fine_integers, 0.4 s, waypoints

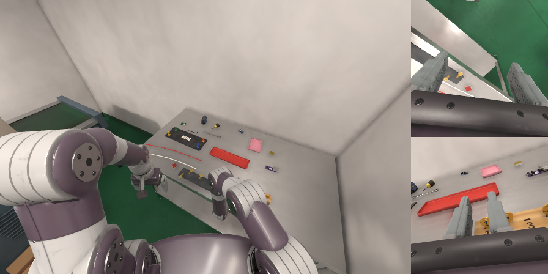R 487 -192 88, 87 -49 -4, -49 -86 -11, 27. L 322 212 308, 0 0 -100, 0 100 0, 94. Base. Camera 25 -1 894, 72 -2 -69, -2 -100 0
48748,-19186,8840,19830,-6345,19615,2691,32239,21171,30808,-1,-31393,6,9400,0,0,0

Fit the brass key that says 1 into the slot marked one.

45489,-17365,14512,19808,-6365,19667,6273,32220,21159,30824,-1,-31393,3,9400,7,5,2
